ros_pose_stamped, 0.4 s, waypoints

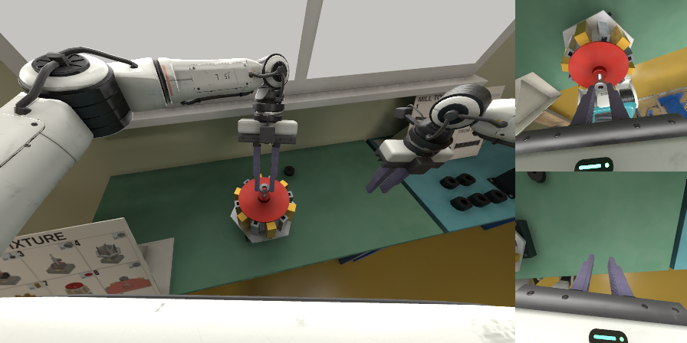R 423 -345 177, 0 0 -100, 0 -100 0, 31. L 393 -13 225, -50 2 -87, -5 -100 0, 27. Base. Head 1 52. Camera 145 1 602, 62 1 -79, 2 -100 0
right_pose: {position: {x: 0.4228, y: -0.3452, z: 0.1773}, orientation: {x: 1.000, y: 0.001, z: -0.001, w: 0.001}}
right_gripper: {position: 0.0306}
left_pose: {position: {x: 0.3928, y: -0.0131, z: 0.2248}, orientation: {x: -0.966, y: 0.023, z: 0.259, w: 0.005}}
left_gripper: {position: 0.0266}
base: {forward: 0.0000, left: 0.0000, turn_left: 0.000}
head: {pan: 0.016, tilt: 0.907}

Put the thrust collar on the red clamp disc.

right_pose: {position: {x: 0.4227, y: -0.3452, z: 0.1773}, orientation: {x: 1.000, y: 0.001, z: -0.001, w: 0.001}}
left_pose: {position: {x: 0.3910, y: -0.0133, z: 0.2133}, orientation: {x: -0.966, y: 0.023, z: 0.259, w: 0.005}}
left_gripper: {position: 0.0000}
